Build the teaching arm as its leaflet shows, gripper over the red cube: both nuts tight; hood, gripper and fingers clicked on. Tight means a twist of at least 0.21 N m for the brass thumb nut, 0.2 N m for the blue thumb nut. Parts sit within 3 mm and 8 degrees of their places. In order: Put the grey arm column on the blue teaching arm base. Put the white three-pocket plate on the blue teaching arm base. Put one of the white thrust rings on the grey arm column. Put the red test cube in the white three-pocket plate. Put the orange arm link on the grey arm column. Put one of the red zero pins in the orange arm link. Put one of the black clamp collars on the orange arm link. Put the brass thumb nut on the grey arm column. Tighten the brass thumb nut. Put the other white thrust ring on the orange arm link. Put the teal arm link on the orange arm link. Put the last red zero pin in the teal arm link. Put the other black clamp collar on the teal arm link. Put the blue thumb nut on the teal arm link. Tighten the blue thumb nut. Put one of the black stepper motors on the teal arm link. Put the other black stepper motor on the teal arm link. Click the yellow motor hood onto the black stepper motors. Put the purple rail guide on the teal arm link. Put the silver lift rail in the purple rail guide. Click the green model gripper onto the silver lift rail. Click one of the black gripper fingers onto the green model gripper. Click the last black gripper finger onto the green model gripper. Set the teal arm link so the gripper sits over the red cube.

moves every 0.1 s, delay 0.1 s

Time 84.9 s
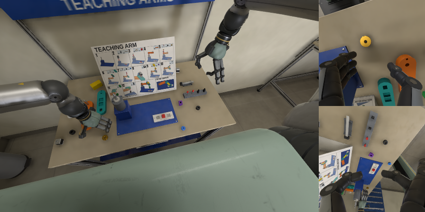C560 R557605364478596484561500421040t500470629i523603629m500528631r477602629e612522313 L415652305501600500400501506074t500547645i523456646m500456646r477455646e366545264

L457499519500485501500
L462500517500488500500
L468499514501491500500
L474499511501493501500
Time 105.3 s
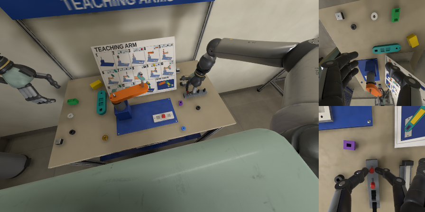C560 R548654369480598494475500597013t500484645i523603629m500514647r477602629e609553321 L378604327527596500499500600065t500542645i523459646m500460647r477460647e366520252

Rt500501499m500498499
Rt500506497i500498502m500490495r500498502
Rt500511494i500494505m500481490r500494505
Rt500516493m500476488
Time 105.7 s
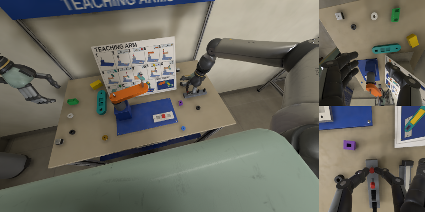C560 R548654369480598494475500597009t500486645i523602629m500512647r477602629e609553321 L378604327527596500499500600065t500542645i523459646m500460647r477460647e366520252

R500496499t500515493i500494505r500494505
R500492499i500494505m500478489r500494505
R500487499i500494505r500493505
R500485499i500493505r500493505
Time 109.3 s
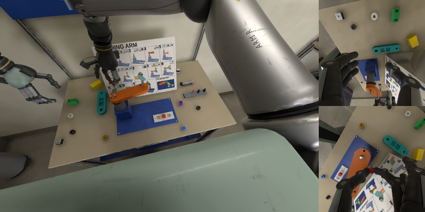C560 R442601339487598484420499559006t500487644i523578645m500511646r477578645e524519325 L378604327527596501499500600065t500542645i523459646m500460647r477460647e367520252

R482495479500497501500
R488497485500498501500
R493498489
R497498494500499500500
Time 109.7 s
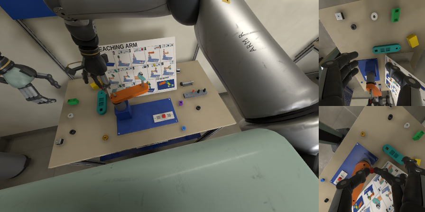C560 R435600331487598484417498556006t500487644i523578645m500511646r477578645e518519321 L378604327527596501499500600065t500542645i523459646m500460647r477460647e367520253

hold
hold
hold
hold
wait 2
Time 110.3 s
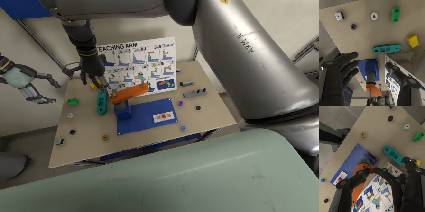C560 R434600330487598484417498555006t500487644i523578645m500511646r477578645e516519320 L378604327527596500499500600065t500542645i523459646m500460647r477460647e367520253

hold
hold
R503499499
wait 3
R505501498
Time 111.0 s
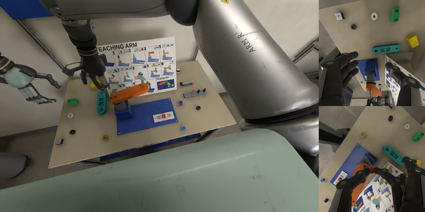C560 R434600330487598484417498555006t500487644i523578645m500511646r477578645e516519321 L378604327527596501499500600065t500542645i523459646m500460647r477460647e367520252

R509502496e508500504
R514503495e514500507
R516504495500500501500e515501508
R514504495
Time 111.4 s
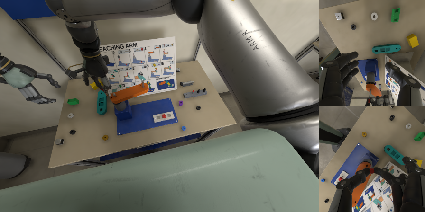C560 R437601329487598484417498555006t500487644i523578645m500511646r477578645e521519323 L378604327527596501499500600065t500542645i523459646m500460647r477460647e367520253

R509503496
R505501498
R502500498
hold
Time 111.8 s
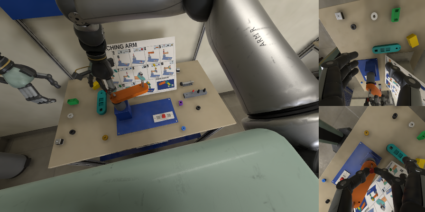C560 R441602328486598484417498555006t500487644i523578645m500511646r477578645e525519325 L378604327527596500499500600065t500542645i523459646m500460647r477460647e367520252

hold
hold
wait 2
R501501499501500500500
R500503498
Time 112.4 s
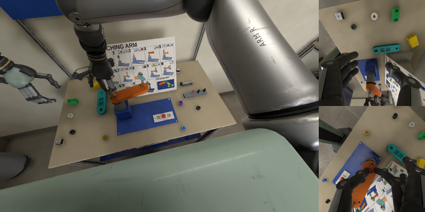C560 R441602328486598484417498555006t500487644i523578645m500511646r477578645e525519325 L378604327527596501499500600065t500542645i523459646m500460647r477460647e367520252

R500503498
R501503499
hold
hold
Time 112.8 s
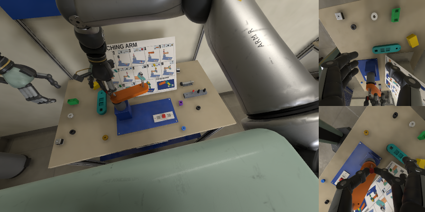C560 R441604328486598484417497555006t500487644i523578645m500511646r477578645e524520325 L378604327527596501499500600065t500542645i523459646m500460647r477460647e367520252

hold
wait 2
R502501499
hold
R502501499
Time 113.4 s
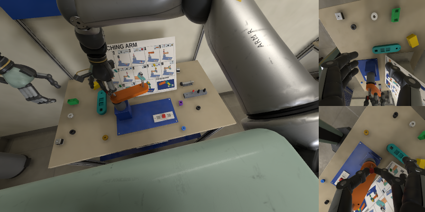C560 R441604328486598484417497555006t500487644i523578645m500511646r477578645e525520325 L378604327527596501499500600065t500542645i523459646m500460647r477460647e367520252

hold
hold
R501499499
hold
hold
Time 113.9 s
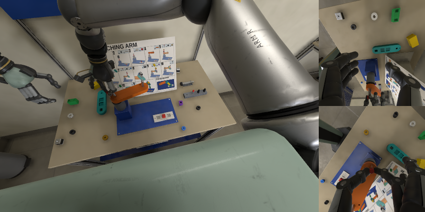C560 R441605328486598484417497555006t500487644i523578645m500511646r477578645e524521325 L378604327527596501499500600065t500542645i523459646m500460647r477460647e367520252

hold
R502500499
R502501499
hold
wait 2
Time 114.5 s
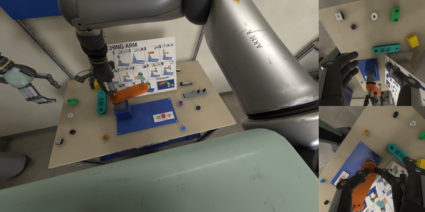C560 R441605328486598484417497555006t500487644i523578645m500511646r477578645e525521326 L378604327527596500499500600065t500542645i523459646m500460647r477460647e367520252

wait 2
R501503499
R501506499
R501509499
R501510499
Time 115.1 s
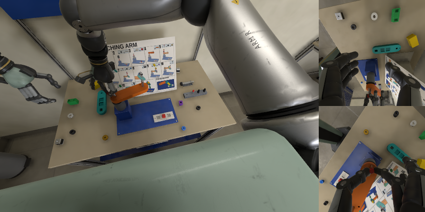C560 R441607328486598484417497555006t500487644i523578645m500511646r477578645e524522326 L378604327527596501499500600065t500542645i523459646m500460647r477460647e367520252

R501508499
R501505499
R501504499
R501504499
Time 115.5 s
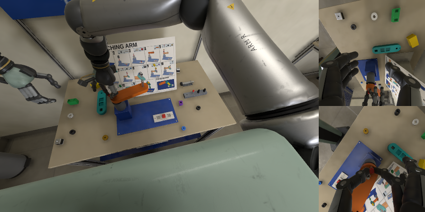C560 R441610328487598484417497555006t500487644i523578645m500511646r477578645e524524326 L378604327527596500499500600065t500542645i523459646m500460647r477460647e367520252

hold
hold
hold
hold
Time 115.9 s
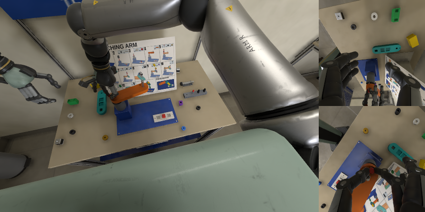C560 R440612328486598484417497555006t500487644i523578645m500511646r477578645e524525327 L378604327527596501499500600065t500542645i523459646m500460647r477460647e367520253

hold
Rt500507497m500489495
Rt500499500m500499500
Rm500501500
hold
Rt500500499m500501500
Rt500499500
Rt500495500i500502499m500505500r500502499
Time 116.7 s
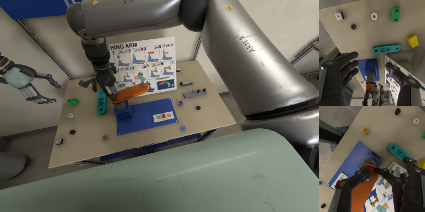C560 R440612328486598484417497555010t500485644i523578645m500513646r477578645e524525327 L378604327527596500499500600065t500542645i523459646m500460647r477460647e367520253

Rt500493500i500512494m500506500r500513493
Ri500517491r500514492
Rt500497500i500514492r500516490
Ri500512491m500502500r500513491
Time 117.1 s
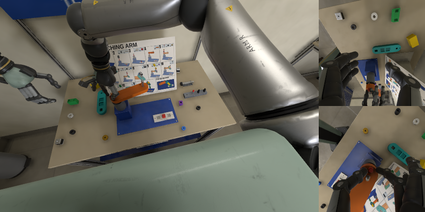C560 R440612328486598484417497555020t500480644i523588640m500517646r477587641e524525327 L378604327527596500499500600065t500542645i523459646m500460647r477460647e367520252

Ri500508494r500510493
Ri500507494r500507494
Rr500504496
Ri500503498
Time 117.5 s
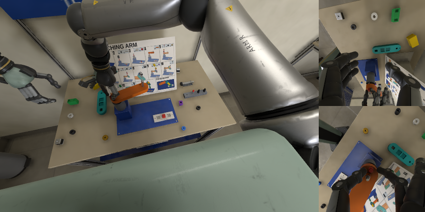C560 R440612328486598484417497555023t500478644i523600631m500519646r477600631e524525327 L378604327527596501499500600065t500542645i523459646m500460647r477460647e367520252

hold
hold
hold
hold
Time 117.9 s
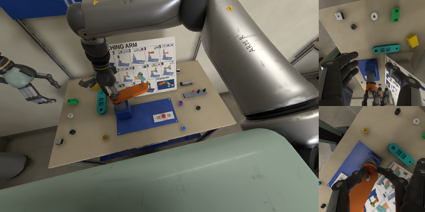C560 R440612328486598484417497555023t500478644i523601630m500519646r477602629e524525327 L378604327527596501499500600065t500542645i523459646m500460647r477460647e367520252

Ri500502498
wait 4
Lt500502501i500496501m500498501r500496500
Lt500510503i500484501m500490502r500486500
Lt500518503i500459496m500478502r500460496
Lt500527500i500450487m500472499r500449488
Lt500525498i500456482m500476498r500458486
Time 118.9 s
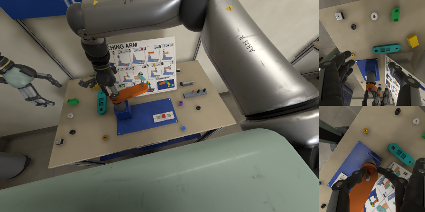C560 R440612328486598484417497555023t500478644i523601631m500519646r477602629e524525327 L378604327527596500499500600091t500554648i523433647m500445649r477435647e367520252

R502499499 Li500476487
Li500488492r500488491
Li500495496r500493494
Lt500502499
